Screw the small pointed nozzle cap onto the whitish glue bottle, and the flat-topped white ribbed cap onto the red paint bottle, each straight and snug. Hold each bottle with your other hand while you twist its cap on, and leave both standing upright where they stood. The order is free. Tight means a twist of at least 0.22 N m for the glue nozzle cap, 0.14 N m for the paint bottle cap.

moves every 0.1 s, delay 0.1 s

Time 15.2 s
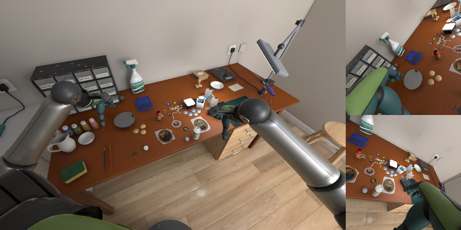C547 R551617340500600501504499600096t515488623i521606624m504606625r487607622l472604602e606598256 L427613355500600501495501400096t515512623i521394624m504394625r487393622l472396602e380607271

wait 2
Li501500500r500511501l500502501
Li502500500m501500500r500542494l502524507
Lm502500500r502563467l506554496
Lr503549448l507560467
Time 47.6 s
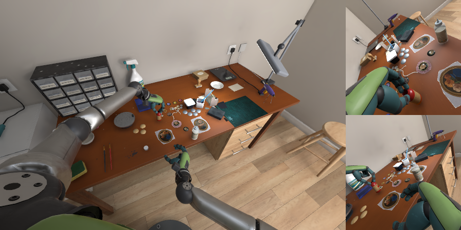C547 R497660333437545563571500570056t515511624i524582625m506583625r490540566l479539559e580630239 L477654400500600501409500458010t516464623i524439625m506439624r490459557l479459552e413599319

L506495462t501487495i498507498r500499499
L507498456m500506497r500498499
L508499455t502482493i498509497m499508496e474494485
L508499455t502480492i498511496m499510496
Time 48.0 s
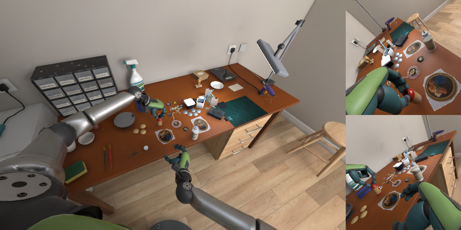C547 R497660333437545563571500571056t515511624i524582625m506583625r490540566l479539559e580630239 L480652384500600501410500457011t516465623i524439625m506439625r490458556l478459551e402598312

L508500455t502478491i498512495m500511495
L508501455t502477490i498513495m500512495
L508501455t502476490
L507501458
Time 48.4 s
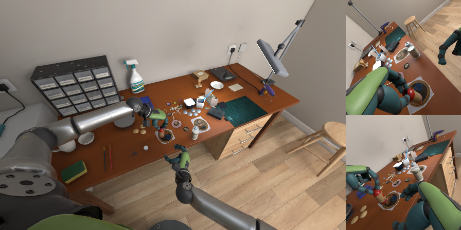C547 R497660333437545563571500571056t515511624i524582625m506583625r490540566l479539559e580630239 L483652364500600501410500457010t516464623i524439625m506439624r490457556l478458551e392596306

L507502462
L504505476t502479491i498511496m500510495
L502508487t502480492i498510497
L501509493t502481493m500509496
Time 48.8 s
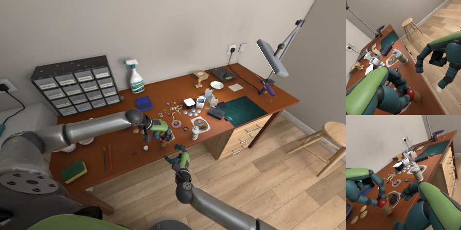C547 R497660333437545563571500570056t515511624i524582625m506583625r490540566l479539559e580630239 L486653348500600501410500457010t516464623i524439625m506439624r490457556l478458551e388595302

L501509495t501482493i498510497
L501506498t501483494i498510497
L500502500t501484494i499509497m500508497
Lt501485494i499508497m500507497
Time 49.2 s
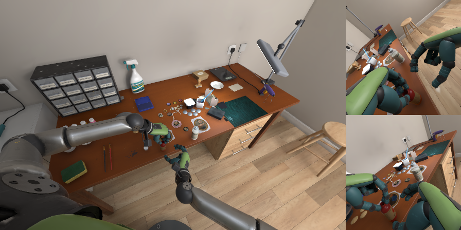C547 R497660333437545563571500570056t515511624i524582625m506583625r490540566l479539559e580630239 L486657346500600500409500458010t516464623i524439625m506439624r490457556l478458551e388596301

hold
Rt500501500 Lt501489496i499506498m500505497
Ri500499500m500499500 L500501500t500496499i499502500m500502499
L500502500t500501500i500499500m500499500
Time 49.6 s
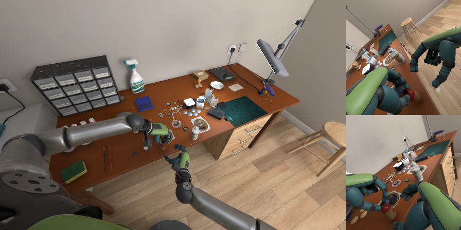C547 R497660333437545563571500570056t515511624i524582625m506583625r490540566l479539559e580630239 L486657346500600500409500458011t516464623i524439625m506439624r490457556l478458551e388596301

Lt500501500i500499500
Rm500499500 L500499500t500501500i500498500m500498500
L500492500t500502500i500498500m500498500
L499485500t500507500i500494500m500494500r500501501l500501501
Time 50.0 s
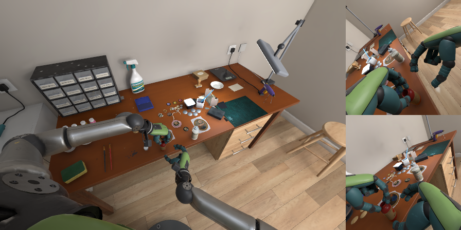C547 R497660333437545563571500570055t515512624i524581625m506582625r490540566l479539559e580630239 L486657346500600500409500458014t516466623i524437625m506437625r490457556l478458551e388597301

L494483501500496500500t500511501i500491500m500491501r500500503l501502503
R499500501 L488485501500491500500t500510501r500501504l501502505
R498501502 L476492501500481500500r500503504l500500504
R496502504 L466500500500472500500r500502505l500500502
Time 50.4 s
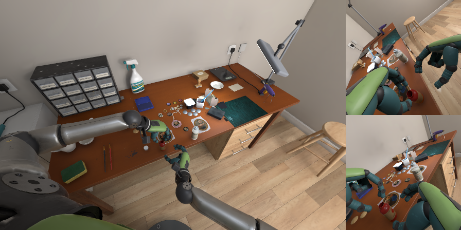C547 R497660333437545563571500570054t515512624i524581625m506581625r490540566l479539559e580630239 L484651346500600500412500452033t515476624i524428625m506428625r490458559l479461554e385593300

R493502506 L463504500500469500500t500502500m501499500r500501505l500500502
R492503508 L464507501500469501500
R493503507 L471517501500474501500l500500502
R495502505 L479527500500482500500r500500501
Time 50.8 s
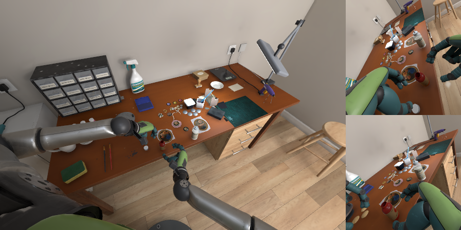C547 R494661336437545563571500570054t515512624i524581625m506581625r490540566l479539559e577630241 L468652346500600500442500418038t515479624i524427625m506427625r490460565l478461557e377586293

L486531499500490500500l501500501
L494526499500496500500l501500501
L498516499
hold
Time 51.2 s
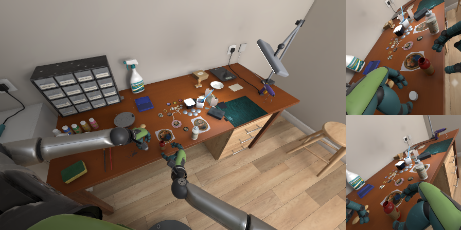C547 R493662337437545563571500570054t515512624i524581625m506581625r490540566l479539559e575630242 L462662346500600500457500410038t515480624i524427625m507426625r490460566l479461559e377591288

hold
hold
R496504506 L501508501
R491507513e489497511 L503517502
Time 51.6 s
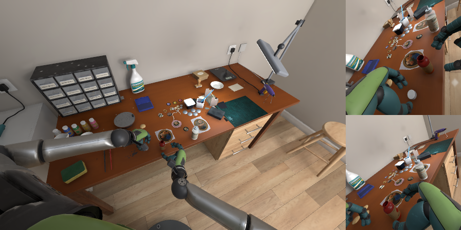C547 R493662337437545563571500570054t515512624i524581625m506581625r490540566l479539559e575630242 L462665346500600500458500409038t515480624i524427625m507426625r490460566l479461559e377591288

R488508515 L502521502
R489508514 L501519501500501501500
R489508513 L500511499
R489508512 L500503500
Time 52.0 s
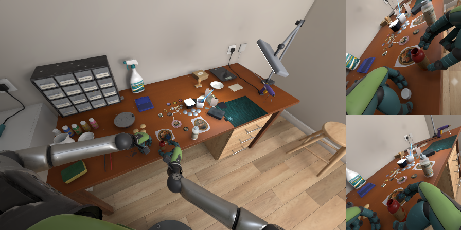C547 R489665343437545563571500571054t515512624i524581625m506581625r490540566l479539559e569630246 L462673347500600500457500410038t515480624i524427625m507426625r490460566l479461559e380597287

R493505507
R498502502 Li499499500
hold
Li499498500m499500500
Rt500503500i500497500m500497500 Lt500497500i500502500m500503500
Rt500509500i500491500m500492500 L500500500t500492500i500508500m500508500
